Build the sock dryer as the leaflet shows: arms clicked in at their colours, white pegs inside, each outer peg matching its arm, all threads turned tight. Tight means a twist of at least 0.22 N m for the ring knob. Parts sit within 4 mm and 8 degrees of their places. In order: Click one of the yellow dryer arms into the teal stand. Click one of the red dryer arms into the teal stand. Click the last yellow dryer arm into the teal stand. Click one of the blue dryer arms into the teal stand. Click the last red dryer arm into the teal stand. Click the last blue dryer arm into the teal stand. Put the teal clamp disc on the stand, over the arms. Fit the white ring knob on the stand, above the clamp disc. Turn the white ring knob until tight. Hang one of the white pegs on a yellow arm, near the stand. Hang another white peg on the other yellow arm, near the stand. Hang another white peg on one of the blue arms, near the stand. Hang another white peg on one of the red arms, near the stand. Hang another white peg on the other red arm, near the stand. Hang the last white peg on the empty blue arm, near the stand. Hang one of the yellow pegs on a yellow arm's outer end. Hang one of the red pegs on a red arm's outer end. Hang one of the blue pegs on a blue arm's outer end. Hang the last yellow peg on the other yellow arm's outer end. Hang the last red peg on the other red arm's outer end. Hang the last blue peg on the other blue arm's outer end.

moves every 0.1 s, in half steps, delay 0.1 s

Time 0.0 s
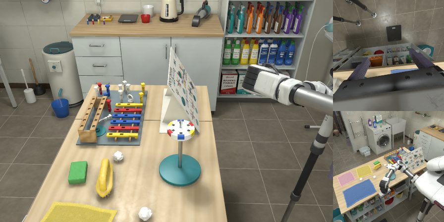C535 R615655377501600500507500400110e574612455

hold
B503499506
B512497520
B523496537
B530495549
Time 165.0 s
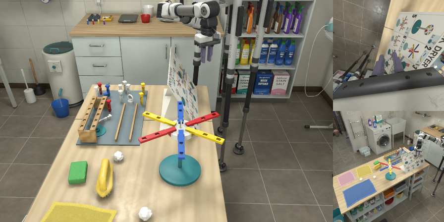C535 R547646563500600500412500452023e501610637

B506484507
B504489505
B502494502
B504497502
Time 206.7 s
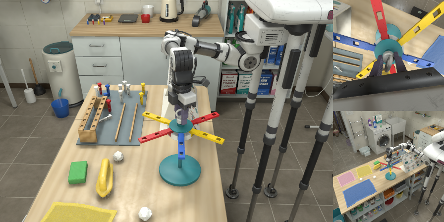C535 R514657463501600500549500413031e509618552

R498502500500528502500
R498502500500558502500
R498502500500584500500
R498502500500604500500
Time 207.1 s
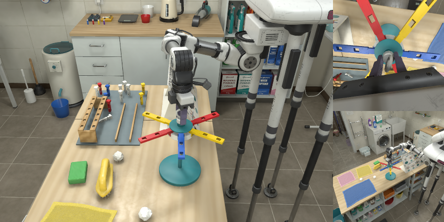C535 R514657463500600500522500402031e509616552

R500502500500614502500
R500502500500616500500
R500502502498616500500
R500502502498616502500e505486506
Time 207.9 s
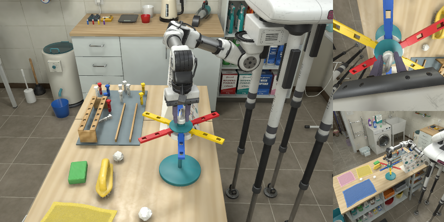C535 R514657463500600500400500492031e512608553

R500502502500616500500e500498502
R500502502500616500500e498504500
R500502500500616502500e500500500
R500502500500616502500e498506500
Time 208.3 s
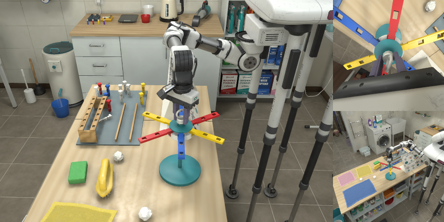C535 R514657463500600500430500571031e512609553

R500502500500614500500
R500502500500614500500e500500502
R500502500500616502500e498504500
R500502500500616500500
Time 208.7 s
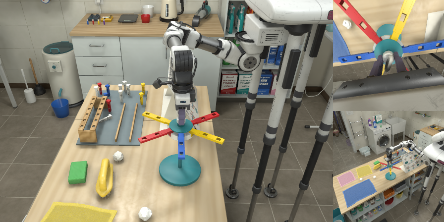C535 R514657463500600500508500600031e512609553

R500502500498616500500e498502502
R500502500500612500500
R500502500500594500500e504492502
R500502500498570500500
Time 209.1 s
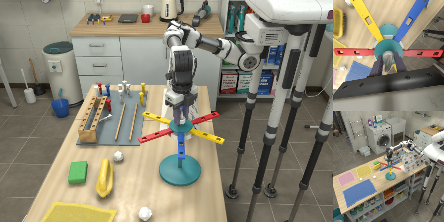C535 R514658463500600500580499561031e512608553

R500502500500538500500
R500502500500514500500
hold
hold
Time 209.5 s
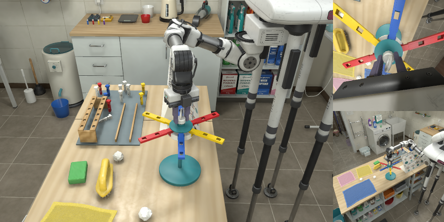C535 R514658463501600500592499539031e513607553

R500502500500498500519
hold
hold
hold
hold
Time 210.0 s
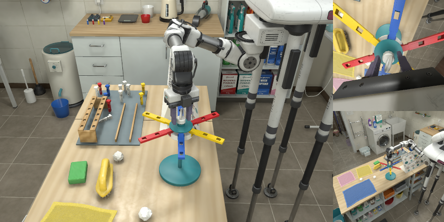C535 R514658463501600500592499539050e513607553

hold
R500500500500496500500
R500500500500476500500
R500500500500450500500
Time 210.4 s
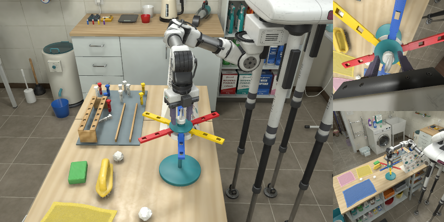C535 R514658463500600500591500542050e513607553

R500500500500422500500
R500500500500402500500
R500500500500392500500
R500500500500390500500
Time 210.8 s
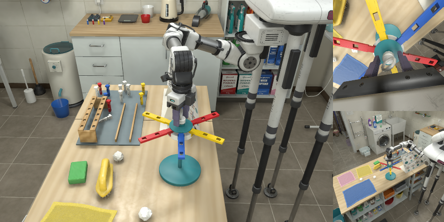C535 R514658463501600500549500587050e511610553

R500500500500392502500e489530495
R500500500500392502500
R500502500502392500500
R500502500502392500500
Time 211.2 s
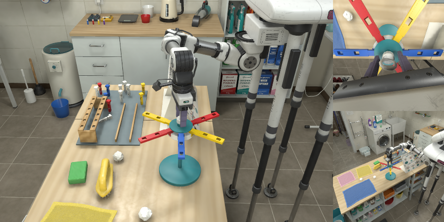C535 R514658463500600500470500595050e509616552

R500500500500392500500
R500498500500392500500e502494500
R500500500500390500500
R500500500500390500500
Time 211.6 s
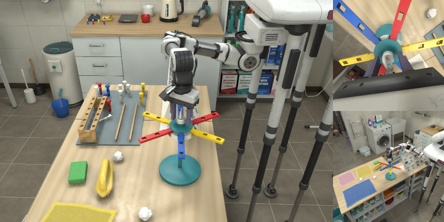C535 R514658463500600500410500543050e509618551

R500500500500392500500e500500500
R500502500502392500500e502490504
R500500500502392500500
R500500500500392500500e498506498
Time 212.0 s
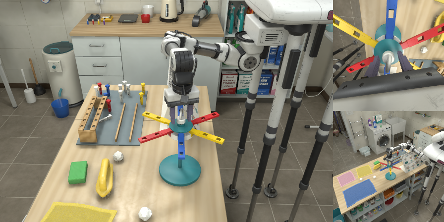C535 R514658463500600500407500464050e509618552

R500500500500392500500e502490502
R500500500500392500500
R500500500500392500500
R500500500502390500500e500502498
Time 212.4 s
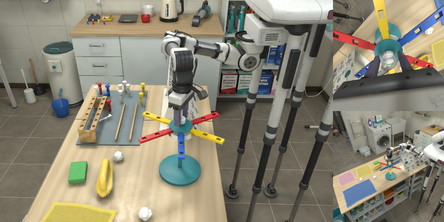C535 R514658463500600500462500407050e509618552

R500500500502390500500e502492502
R500500500500392500500
R500500500500392500500
R500502500502392500500e502492500
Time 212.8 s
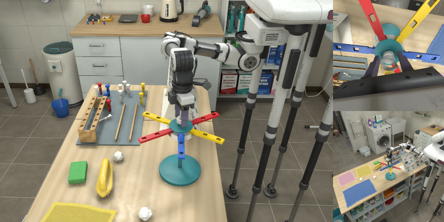C535 R514658463500600500542500409050e509619552

R500500500502392500500
R500498500500394500500
R500500500500412500500
R500502500500434500500
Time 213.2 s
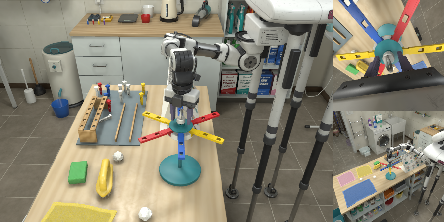C535 R514658463500600500594500466050e508620551

R500500500500464500500
R500500500500488500500
hold
hold
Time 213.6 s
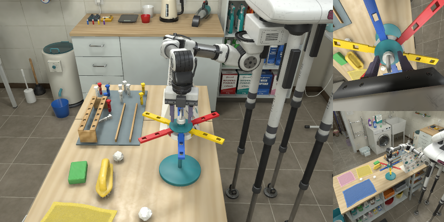C535 R514658463500600500599500488050e508622551

R500500500500500500460
R500500500500500500460
R500500500500500500460
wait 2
R500500500500500500460
hold
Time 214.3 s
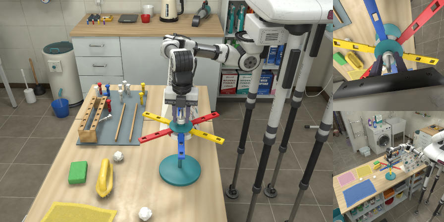C535 R514658463500600500599500489031e508622551

hold
R500500500500516500500
R500500500500542500500
R500500500500570500500
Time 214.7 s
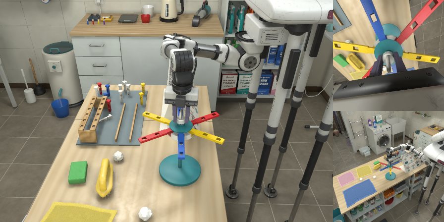C535 R514658463500600500598500480031e508621551

R500500500500596500500e507474505
R500500500500610500500
R500500500500616500500
R500500500500616500500
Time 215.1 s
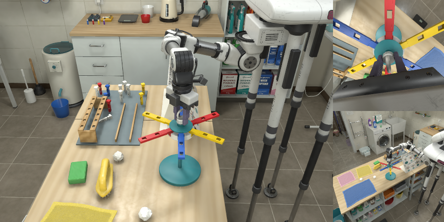C535 R514658463500600500560500420031e509617552

R500500500498616500500
R500500500498616500500
R500500500500618500500
R500500500498618500500e506484503
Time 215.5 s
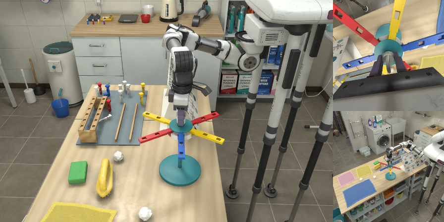C535 R514658463500600500477500403031e511611553

R498500500498616502500e502494502
R498500502500616500500
R500500502498616500500e498502502
R500500502500618502500
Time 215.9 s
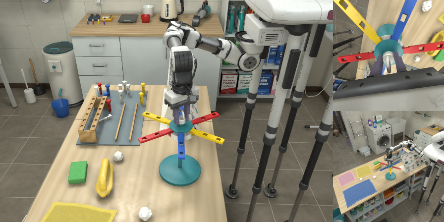C535 R514658463500600500410500456031e512609553

R500500502500618502500e500498500
R500500502500616502500e498506500
R500500502500616502500
R500500502500616502500e498504500
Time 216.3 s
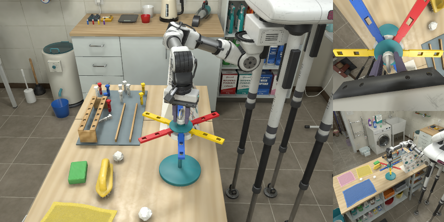C535 R514658463500600500409500541031e512609553

R500500502500616502500
R500500502500618500500e500498500
R500500502500618500500e500502500
R500500502500616500500e500500500
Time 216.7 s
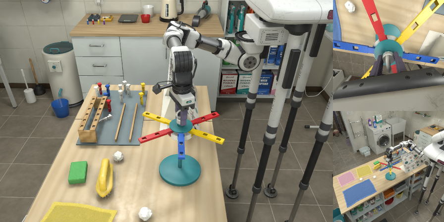C535 R514658463500600500473500596031e512609553

R502500500500616500500e498506500
R502500500500618500500
R502500500500616500500e506486501
R500500500500604500500e500500500
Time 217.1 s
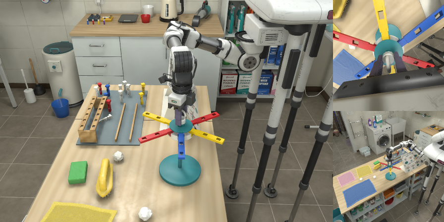C535 R514658463500600500557500582031e512608553

R500500500500584500500e496508500
R500500500500556500500
R500500500500526500500
hold
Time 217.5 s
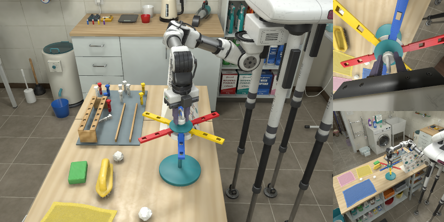C535 R514658463501600500591499541031e512608553

hold
R500500500500498502519
hold
R500500500500500500500
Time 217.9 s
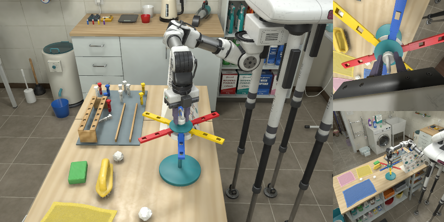C535 R514658463500600500591500541033e512608553

hold
R500500500500496500500
R500500500500474500500
R500500500500450500500
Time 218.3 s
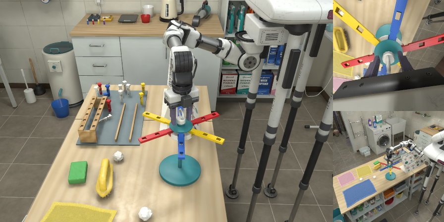C535 R514658463500600500591500542050e512608553

R500500500500422500500
R500500500500402500500
R500500500500394500500
R500500500500392500500e491530495
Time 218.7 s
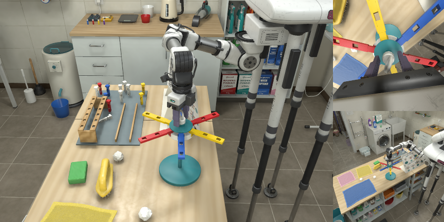C535 R514658463500600500548500588050e511611553

R500500500500392500500
R500502500500392500500
R500500500500390502500
R502500500502390500500
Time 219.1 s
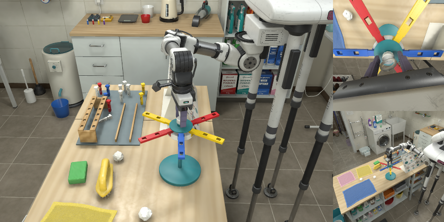C535 R513658463500600500469500595050e509617552

R500500500502392500500e500500498
R500500498500392500500
R500500500500392500500
R500500500500392500500e500498504
